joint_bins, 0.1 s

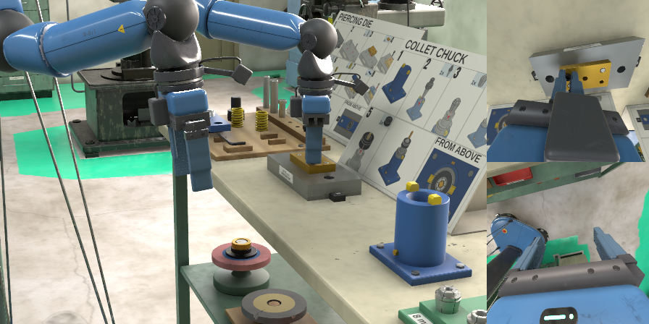R joints 8 19 88 1 -100 132, 574 -283 139, 13 -1 -99, 64 -76 9, 94. L joints -7 33 51 0 -84 -152, 615 154 52, 0 0 -100, -37 93 0, 12. Torso joints 830. Base. Camera 1061 -1270 489, -37 88 -29, 92 38 0

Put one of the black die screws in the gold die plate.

128 128 128 128 128 128 255 128 128 128 128 128 121 59 128 128 128 128
